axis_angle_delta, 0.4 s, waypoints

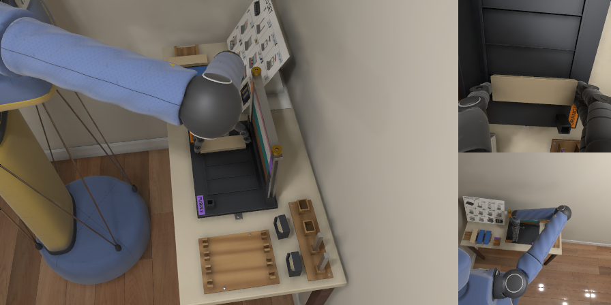R 631 -208 898, 0 1 -100, -100 7 0, 152, tips 0 -93 176, 15 87 178, -15 87 178. Base. Camera 455 -1075 2066, 13 57 -81, 97 -22 0

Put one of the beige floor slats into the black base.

position: 0.0 0.0 1.0; rotation: -0.09 -0.99 -0.06 6.7; thumb: 0.0 -0.2 -0.1; index: 0.0 0.5 -0.1; middle: 0.0 0.5 -0.1
base: 0.0 0.0 0.0
